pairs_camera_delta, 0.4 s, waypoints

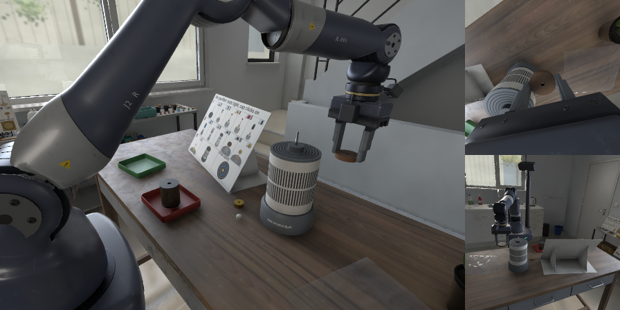R 268 -7 536, -3 92 40, 56 34 -76, 50. Base. Camera 438, 3 -92 -40

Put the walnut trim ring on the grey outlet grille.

position x=-81 y=-75 z=+15 rotation rx=+0.0 ry=-0.2 rz=+0.2 grip=-10 | base forward=+0 left=+0 turn_left=+0.0
